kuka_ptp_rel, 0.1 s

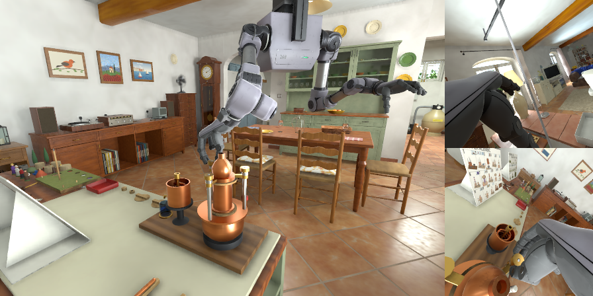R joints 41 16 40 -17 -105 126, 497 -522 265, 0 0 -100, -77 -64 0, 23, tips 13 27 125, 22 64 126, 5 66 126, -12 42 56, -28 40 51. L joints -20 6 135 11 -35 12, 458 248 427, 66 -26 -70, -75 -13 -65, 96, tips 15 12 123, 26 -105 124, 5 -106 125, -16 -106 122, -40 -102 103. Torso joints 706. Base. Camera 1130 -641 467, -94 23 -25, 24 97 -1

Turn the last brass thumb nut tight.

R: PTP_REL {A1 -4.53, A2 0.10, A3 7.01, A4 -1.89, A5 3.27, A6 -9.78}
R: GRIP(23.5)
R: SET_middle({middle_x 0.0, middle_y 1.0, middle_z -0.1})
L: PTP_REL {A1 0.09, A2 -0.04, A3 -0.04, A4 0.02, A5 -0.03, A6 -0.05}
